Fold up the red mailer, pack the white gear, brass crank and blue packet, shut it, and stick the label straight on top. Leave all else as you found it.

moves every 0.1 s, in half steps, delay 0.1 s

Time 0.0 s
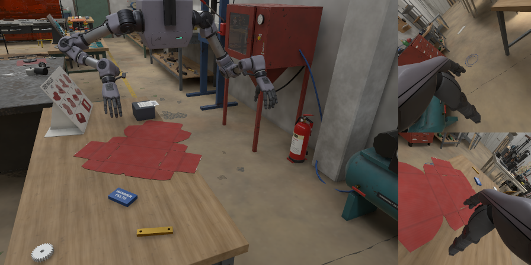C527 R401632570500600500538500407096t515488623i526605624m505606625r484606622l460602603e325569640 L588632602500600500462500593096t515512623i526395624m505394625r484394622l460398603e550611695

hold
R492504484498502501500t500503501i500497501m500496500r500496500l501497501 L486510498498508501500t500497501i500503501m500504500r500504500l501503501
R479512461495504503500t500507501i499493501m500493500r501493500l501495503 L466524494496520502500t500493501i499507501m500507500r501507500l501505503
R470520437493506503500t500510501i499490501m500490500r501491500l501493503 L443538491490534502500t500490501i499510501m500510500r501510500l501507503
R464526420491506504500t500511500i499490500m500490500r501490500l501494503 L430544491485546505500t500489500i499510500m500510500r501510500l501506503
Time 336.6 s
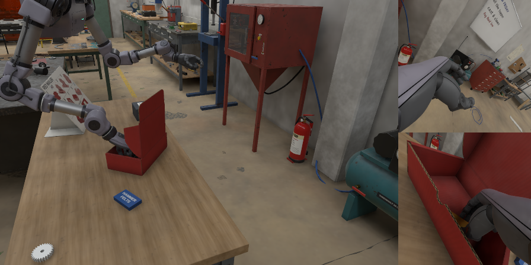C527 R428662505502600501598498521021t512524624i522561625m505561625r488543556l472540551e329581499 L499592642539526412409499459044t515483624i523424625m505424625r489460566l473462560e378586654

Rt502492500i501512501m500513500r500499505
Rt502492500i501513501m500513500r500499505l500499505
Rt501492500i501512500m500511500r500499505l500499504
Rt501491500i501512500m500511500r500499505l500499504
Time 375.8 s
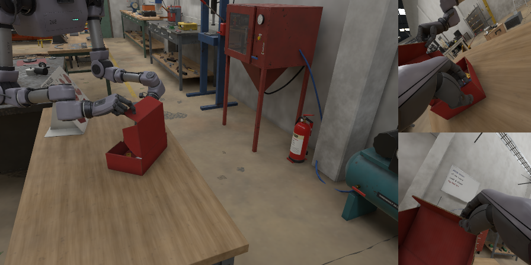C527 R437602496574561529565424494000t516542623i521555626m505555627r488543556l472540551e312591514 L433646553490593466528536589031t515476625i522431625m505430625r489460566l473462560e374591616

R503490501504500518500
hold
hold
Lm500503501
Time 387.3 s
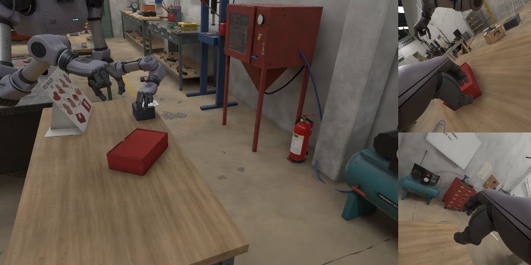C527 R435565452544590494588455483054t515512624i524581625m505581625r489541566l473538559e329578480 L432630571490594468528534590031t515476625i523430625m505431625r489460566l473462560e372593633

R502400462488506488500
R499398465487504486500
R495396467487504486500
R492398468490506487500
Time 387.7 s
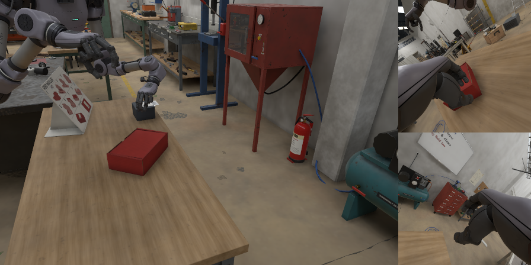C527 R435543444552584484583446484054t515512624i524581625m505581625r489541566l473538559e330569468 L432630571490594468528534590031t515476625i523430625m505431625r489460566l473462560e372593633

R489400472490506487500
R489406476490506487500
R487416482490504489500
R489432485492504493500
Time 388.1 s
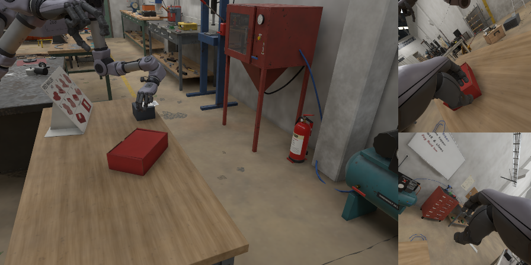C527 R433523439558578476577438485054t515512624i524581625m505581625r489541566l473538559e330559459 L432630571490594468528534590031t515476625i523430625m505431625r489460566l473462560e372593633

R494462492496502495500
R498486496
R500500500
hold
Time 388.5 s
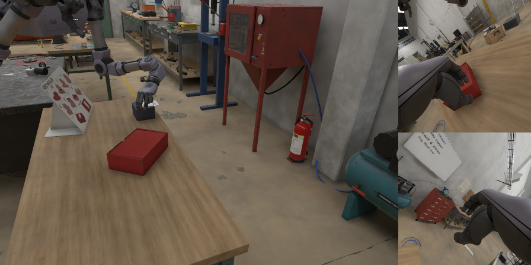C527 R432518437559577474576437486054t515512624i524581625m505581625r489541566l473538559e330557457 L432630571490594468528534590031t515476625i523430625m505431625r489460566l473462560e372593633

hold
B501503499
B502507497
B503513493
B504518490
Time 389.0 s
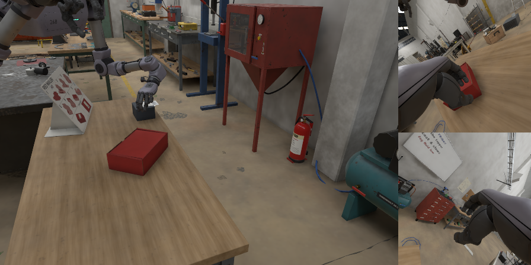C527 R433518438559577474576437485054t515512624i524581625m505581625r489541566l473538559e331557459 L434630572490594468528534590031t515476625i523430625m505431625r489460566l473462560e374593635

B505524488
B506529486
B507534483
B508538480
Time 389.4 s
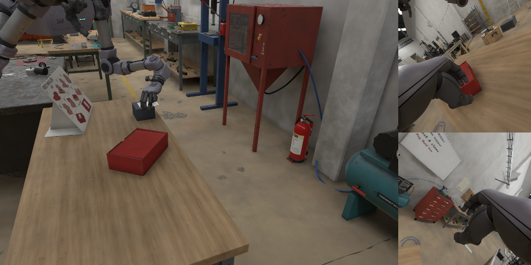C527 R433518444558577472575437482054t515512624i524581625m505581625r489541566l473538559e332557469 L439630577489594468532534589031t515476625i523430625m505431625r489460566l473462560e383593643

B510543478
B511548476
B512552474
B513555471
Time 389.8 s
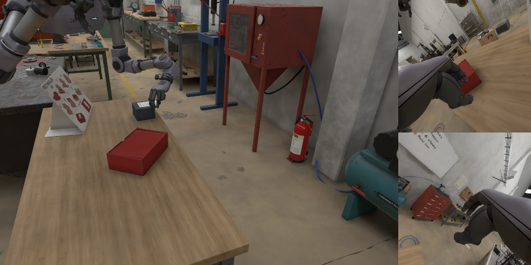C527 R435518453556577468574437477054t515512624i524581625m505581625r489541566l473538559e336557486 L450630586487594469537534586031t515476625i523430625m505431625r489460566l473462560e398593656

B514559469
B515563468
B515566466
B516568465
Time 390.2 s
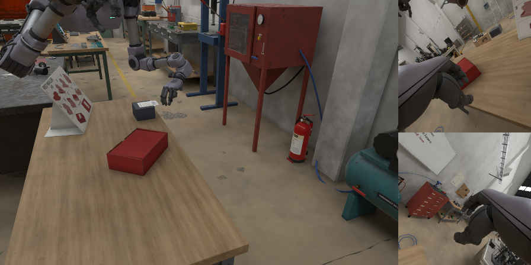C527 R439518465553577463572437471054t515512624i524581625m505581625r489541566l473538559e343557507 L465630596484594470545534583031t515476625i523430625m505431625r489460566l473462560e421593671

B517571463
B518573463
B518574462
B518574462
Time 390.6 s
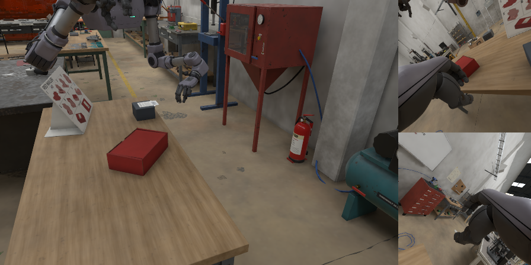C527 R444518479549577458568437464054t515512624i524581625m505581625r489541566l473538559e354557531 L484630606481594472553534577031t515476625i523430625m505431625r489460566l473462560e448593685

B519576461
B519577461
B518577460
B518575461
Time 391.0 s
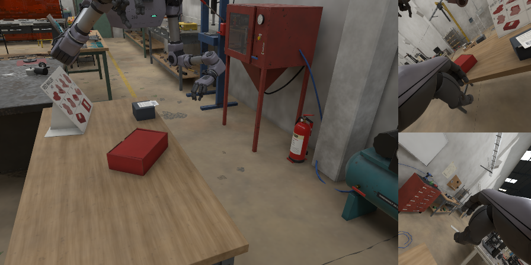C527 R452518493544576453564436456054t515512624i524581625m505581625r489541566l473538559e368557555 L506630615478594475562534571031t515476625i523430625m505431625r489460566l473462560e480593698

B518574462
B518574462
B517572463
B517570464
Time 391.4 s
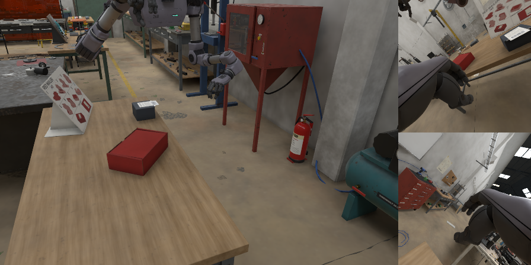C527 R461518506538577448558437449054t515512624i524581625m505581625r489541566l473538559e384557577 L528630621475594477569534564031t515476625i523430625m505431625r489460566l473462560e511593706

B516568465
B516566466
B515563468
B513558470
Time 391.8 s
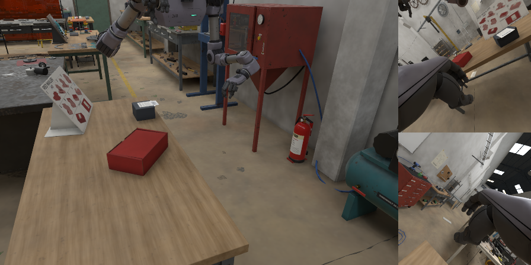C527 R470518517533577445553437444054t515512624i524581625m505581625r489541566l473538559e401557594 L549630625473594480576534556031t515476625i523430625m505431625r489460566l473462560e540593711

B512555472
B512552474
B511547476
B510543478
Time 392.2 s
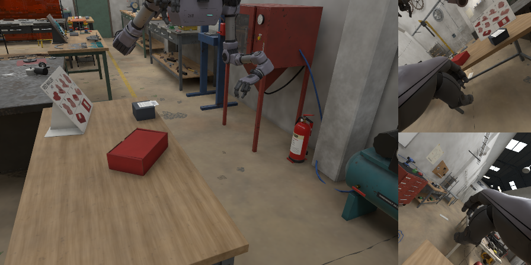C527 R479518525528577442548437440054t515512624i524581625m505581625r489541566l473538559e415557607 L566630626471594482580534550031t515476625i523430625m505431625r489460566l473462560e562593713

B509539480
B508534482
B506529485
B505525487
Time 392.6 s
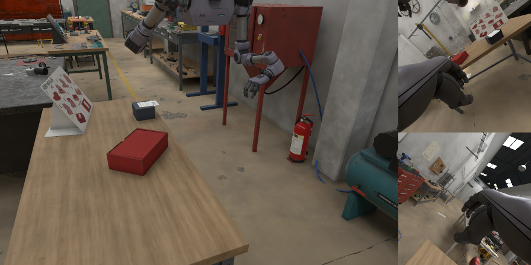C527 R484518530525577441545437437054t515512624i524581625m505581625r489541566l473538559e425557615 L577630626470594484582534545031t515476625i523430625m505431625r489460566l473462560e578593713

B504519490
B503513493
B502508496
hold
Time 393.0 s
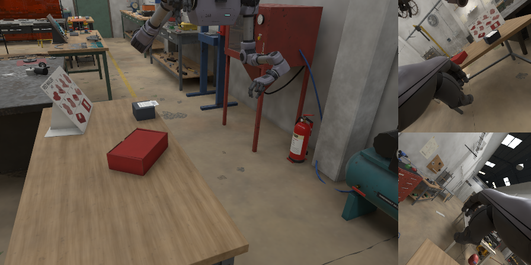C527 R487518532523577440543437436054t515512624i524581625m505581625r489541566l473538559e430557619 L582630626470594484584534543031t515476625i523430625m505431625r489460566l473462560e584593713

hold
hold
R496528497502500508500
R494560496501502515500
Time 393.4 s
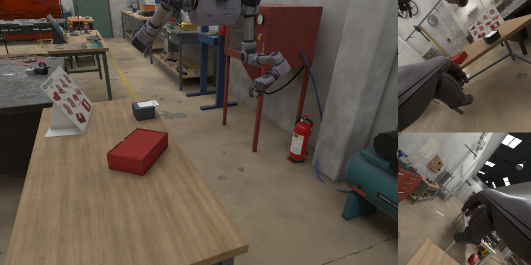C527 R487518532523577440543437436054t515512624i524581625m505581625r489541566l473538559e430557619 L583630626470594484584534543031t515476625i523430625m505431625r489460566l473462560e584593713

R490588498503502525500
R487598501504502531500
R486606504505500535500
R486610509505500535500
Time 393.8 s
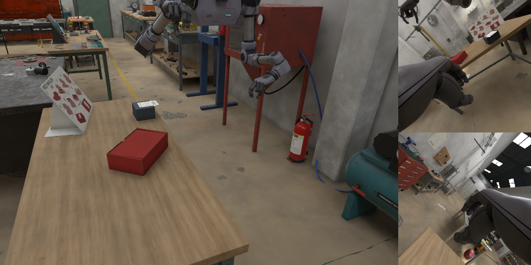C527 R484537532507581442553447434054t515512624i524581625m505581625r489541566l473538559e434566626 L583630626470594485584534543031t515476625i523430625m505431625r489460566l473462560e584593713

R483608517507498534500
R482608522508498536500
R481606525508496536500
R481608529510496535500
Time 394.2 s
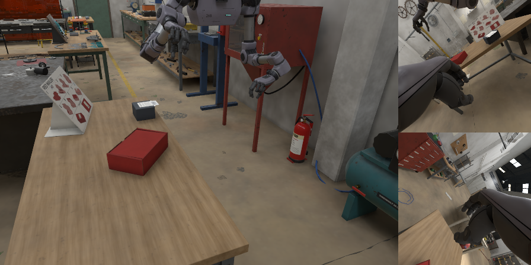C527 R480560535487583446565466432054t515512624i524581625m505581625r489541566l473538559e438576635 L583630626470594485584534543031t515476625i523430625m505431625r489460566l473462560e584593713

R479604536512496534500
R478604542513494536500
R478600548513492536500
R477598550514492535500
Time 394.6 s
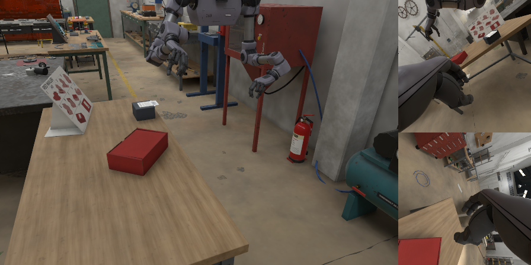C527 R475581543468582452574489434054t515512624i524581625m505581625r489541566l473538559e443583647 L583630626470594485584534543031t515476625i523430625m505431625r489460566l473462560e584593713

R475594556516490534500
R476592562517488536500
R476586567518488534500
R476586571521488534500
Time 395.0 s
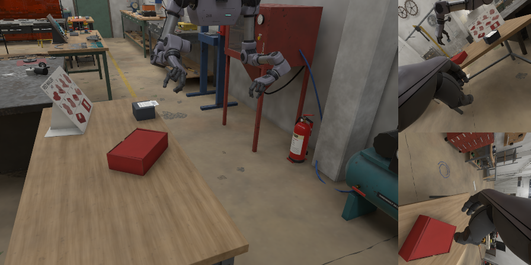C527 R470601556452577458578516440054t515512624i524581625m505581625r489541566l473538559e448588661 L583630626470594485584534543031t515476625i523430625m505431625r489460566l473462560e584593713

R473582575521486534500
R475576578520484533500
R475572583522482534500
R475568587524482533500
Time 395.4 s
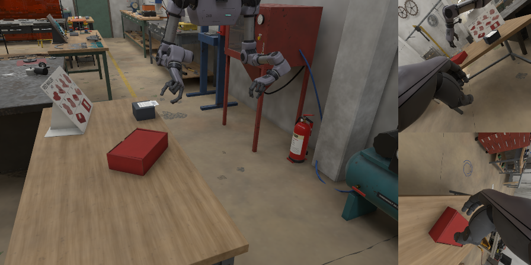C527 R464617572438569462577543453054t515512624i524581625m505581625r489541566l473538559e453590675 L583630626470594485584534543031t515476625i523430625m505431625r489460566l473462560e584593713

R476564589525482530500
R475560592527482529500
R476556595528480531500
R478550599529478528500
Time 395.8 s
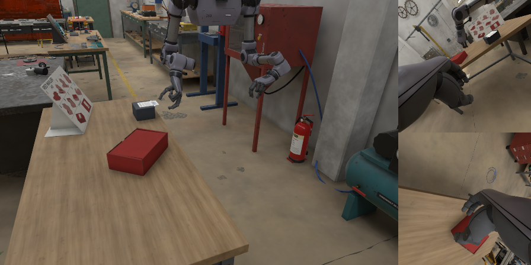C527 R458630591429561465570567474054t515512624i524581625m505581625r489541566l473538559e458589690 L583630626470594485584534543031t515476625i523430625m505431625r489460566l473462560e584593713

R478546603531478528500
R475540607533478529500
R479534605532476527500
R480530607536474525500
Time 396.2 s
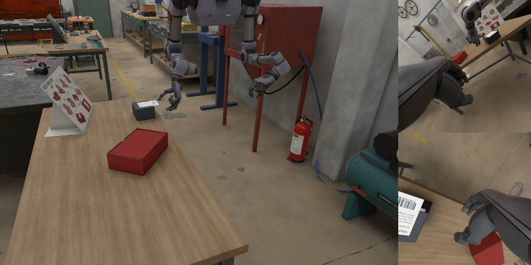C527 R454639613423554466557582501054t515512624i524581625m505581625r489541566l473538559e463585704 L583630626470594485584534543031t515476625i523430625m505431625r489460566l473462560e584593713

R482524608538474524500
R483518601537476522500
R487514590533480518500
R488510572524486513500
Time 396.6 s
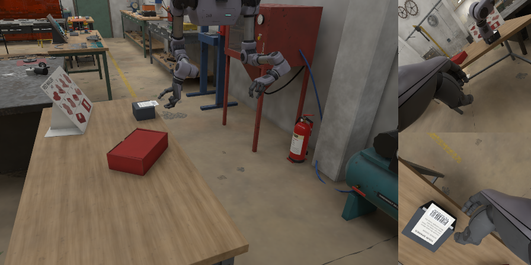C527 R450643634421550465540586533054t515512624i524581625m505581625r489541566l473538559e469580717 L583630626470594485584534543031t515476625i523430625m505431625r489460566l473462560e584593713

R494504543514492507500
R497502517
R500500500
hold
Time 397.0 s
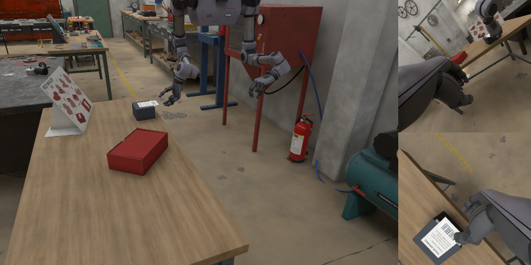C527 R449644642421550465534584542054t515512624i524581625m505581625r489541566l473538559e470578720 L583630626470594485584534543031t515476625i523430625m505431625r489460566l473462560e584593713

hold
hold
R494502496t500504500i500496500m500497500
R486504493t500505500i500495500m500495500
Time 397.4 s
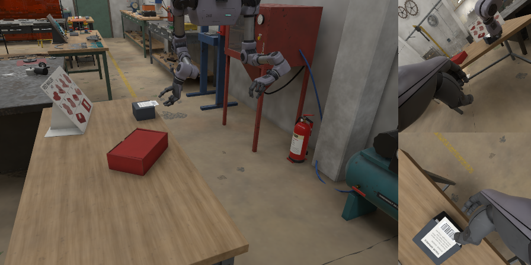C527 R449644642421550465535584542052t515513624i524580625m505580625r489541566l473538559e470578719 L583630626470594484584534543031t515476625i523430625m505431625r489460566l473462560e584593713

R483504492t500505500i500495500m500495500
R483504492t500504500i500496500m500495500
R483504492t500504500i500496500m500495500
R483504492t500504500i500496500m500495500
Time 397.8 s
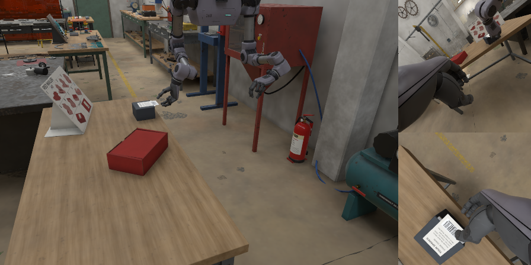C527 R445645640421550465535584542040t515518624i523574625m505574625r489541566l473538559e465579718 L583630626470594484584534543031t515476625i523430625m505431625r489460566l473462560e584593713

R484504494t500504500i500496500m500495500
R484504494t500504500i500496500m500495500
R484504494t500504500i500496500m500495500
R483504492t500504500i500496500m500495500
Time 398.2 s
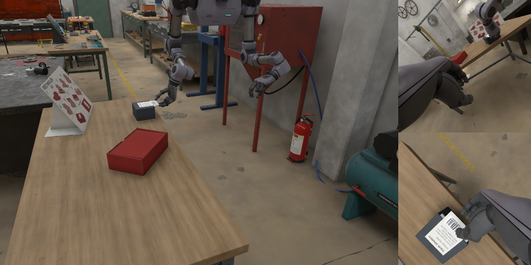C527 R442646639421550465535584542030t515523624i522569625m505567625r489541566l473538559e460579716 L583630626470594484584534543031t515476625i523430625m505431625r489460566l473462560e584593713

R483504492t500504500i500496500m500495500
R483504492t500504500i500496500m500495500
Rt500504500i500496500m500495500
Rt500504500i500496500m500495500
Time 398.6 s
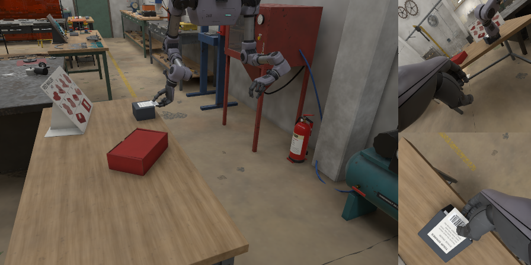C527 R439647638421550465535584542019t515528624i522564625m505561625r489541566l473538559e456579714 L583630626470594484584534543031t515476625i523430625m505431625r489460566l473462560e584593713

Rt500504500i500496500m500495500
Rt500504500i500496500m500495500
Rt500504500i500496500m500495500
Rt500504500i500496500m500495500
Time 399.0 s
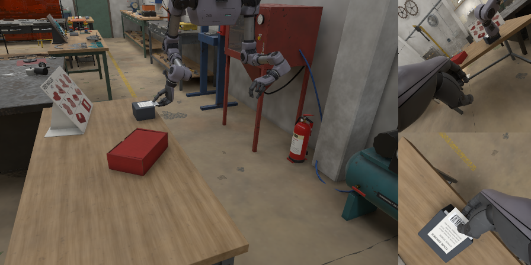C527 R439647638421550465535584542009t515533624i522559625m505555625r489541566l473538559e456579714 L583630626470594484584534543031t515476625i523430625m505431625r489460566l473462560e584593713

Rt500505500i500496500m500496500
Rt500505500i500496500
Rt500505500i500495500
Rt500503500i500495500
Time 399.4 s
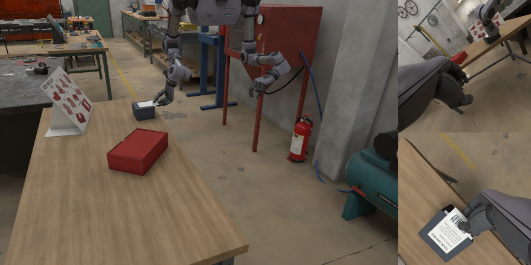C527 R439647638421550465535584542001t515537625i521555626m505551626r489541566l473538559e456579714 L583630626470594484584534543031t515476625i523430625m505431625r489460566l473462560e584593713

Rt500504499i500499499m500498499
Rt501508497i500498498m500496498r500500497l500500498
hold
R500500500t501508497i500496499m500495498r500500497l500500497
